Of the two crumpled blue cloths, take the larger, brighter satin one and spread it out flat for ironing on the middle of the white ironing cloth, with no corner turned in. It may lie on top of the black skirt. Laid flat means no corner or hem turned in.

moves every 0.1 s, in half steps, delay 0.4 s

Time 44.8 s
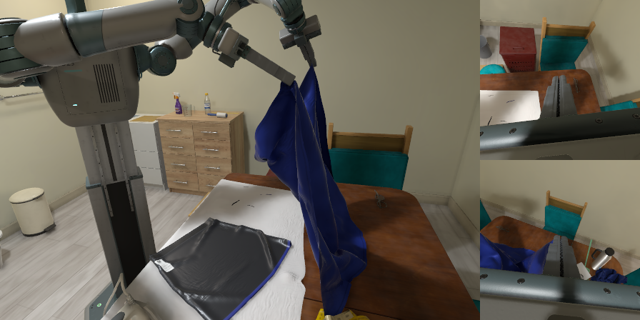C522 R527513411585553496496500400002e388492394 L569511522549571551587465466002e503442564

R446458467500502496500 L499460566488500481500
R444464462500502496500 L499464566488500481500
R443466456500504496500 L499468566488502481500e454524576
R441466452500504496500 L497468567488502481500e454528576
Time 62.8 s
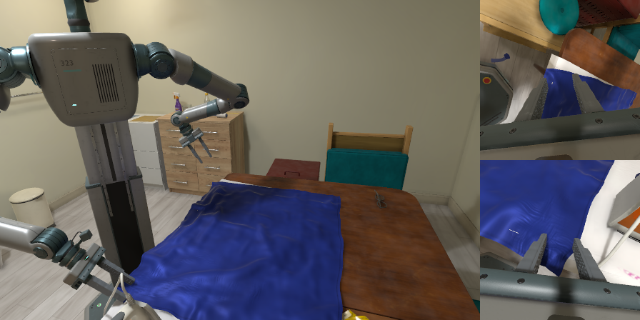C522 R407668411572569498498500400053e279591422 L450637604547588501587454520050e496549590

R476430504500484494500
R465426504501482493503
R451420501501480493500
R437418500501476493500e443398424
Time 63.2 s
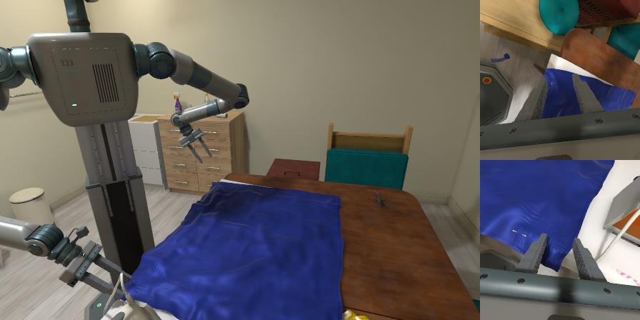C522 R405662410573569501502500400053e276588418 L450637604547588501587454520050e496549590

R426414498501474493500
R420416496503474492503
R419420496503474492500
R422426495503476492500
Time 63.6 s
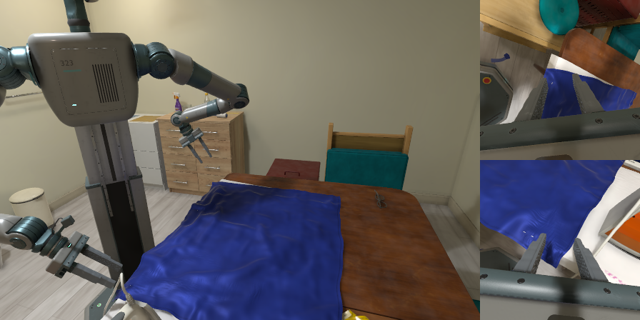C522 R398650411574566509513500401056e268576409 L450637604547588501587454520050e496549590

R434434497501480493500
R447446498502484495500
R468464500
hold
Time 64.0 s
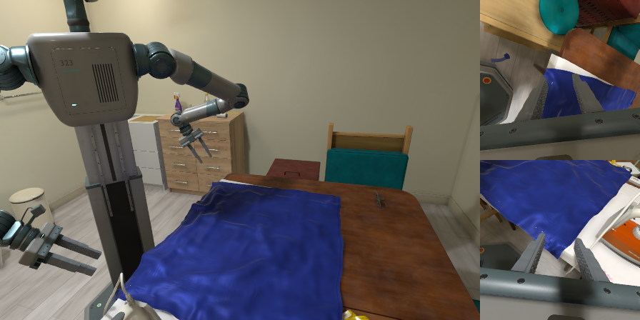C522 R386637410575563520526500404059e259557398 L450637604547588501587454520050e496549590

hold
hold
hold
hold
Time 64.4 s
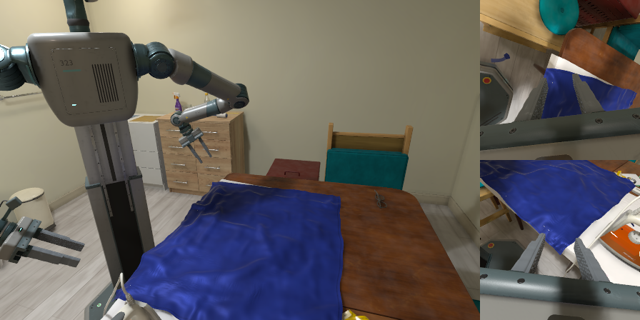C522 R379631409575561526533500406059e254549397 L449637604547588501586454520050e496549590

hold
hold
R498500501
hold
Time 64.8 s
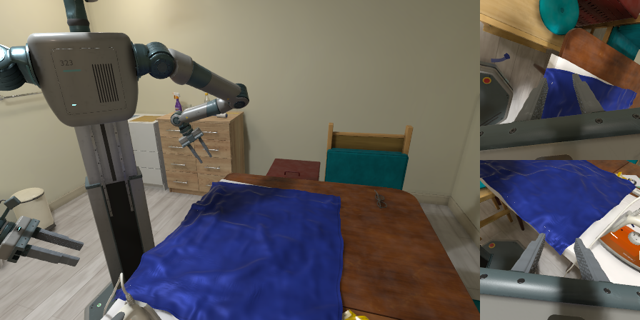C522 R379630409574561526533500406059e254549397 L450637604547588501587454520050e496549590

hold
R498500501
hold
hold
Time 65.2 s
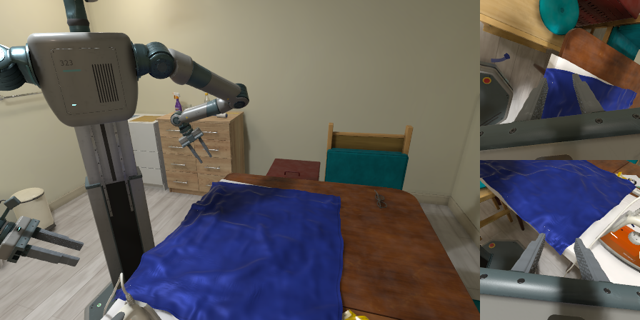C522 R379631409574561526533500406059e254549397 L450637604547588501587454520050e496549590

hold
L498500501500500500540
L498500501500500500540
L498500501500500500539
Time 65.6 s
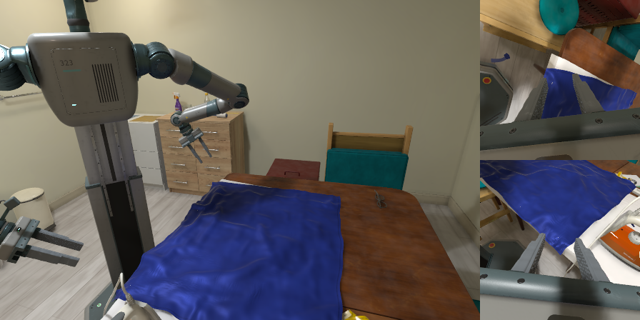C522 R379631409574561526533500406059e254549398 L449637604547588501587454520050e496549590

hold
hold
hold
hold
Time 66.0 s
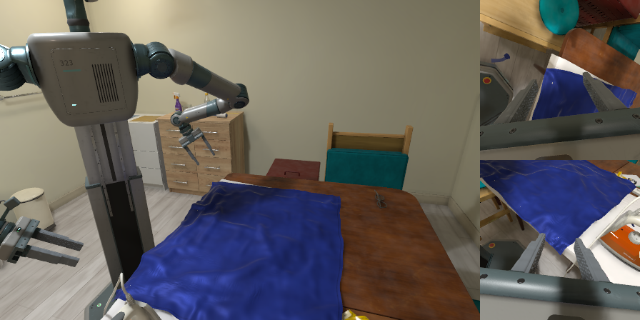C522 R379631409574561526533500406059e254549398 L449637604547588501587454520103e496549590

hold
hold
hold
hold
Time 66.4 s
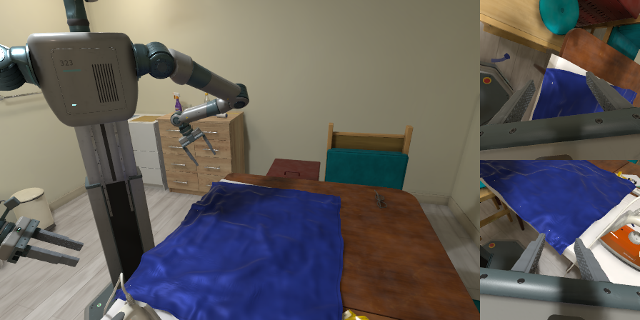C522 R379631409574561526533500406059e254549398 L449637604547588501587454520103e496549590

hold
hold
hold
hold
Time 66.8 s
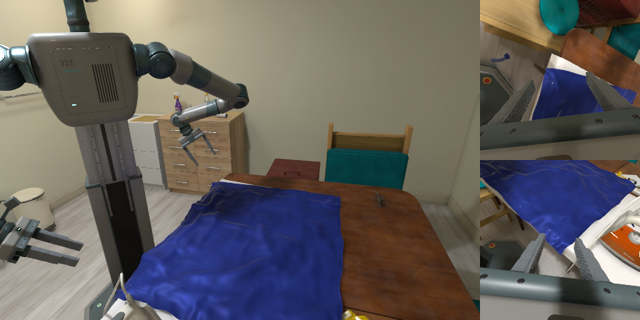C522 R379631409574561526533500406059e254549398 L449637604547588501587454520103e496549590

hold
hold
hold
hold
